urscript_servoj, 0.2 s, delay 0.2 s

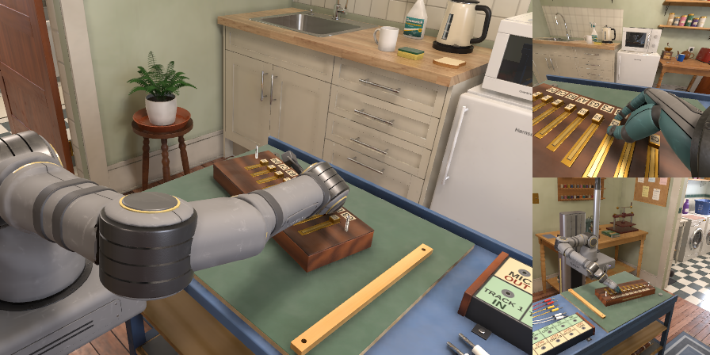R joints 88 83 78 101 -54 27 16, 540 -127 68, 16 64 -75, 98 -21 3, 6, tips 14 26 105, 13 51 107, 6 37 57. Torso joints 568. Base. Camera -71 -576 540, 63 60 -49, 71 -70 5
servoj([1.5427, 1.4500, 1.3619, 1.7568, -0.9428, 0.4775, 0.2731])
rq_move(237)
set_thumb([0.014, 0.026, 0.105])
set_index([0.013, 0.051, 0.107])
set_middle([0.006, 0.037, 0.057])
set_torso([0.568])
set_base([0.000, 0.000, 0.0000])

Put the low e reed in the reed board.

servoj([1.5375, 1.4168, 1.3490, 1.7709, -0.9546, 0.4553, 0.3032])
rq_move(222)
set_thumb([0.014, 0.022, 0.105])
set_index([0.013, 0.055, 0.107])
set_base([0.000, 0.000, -0.0001])
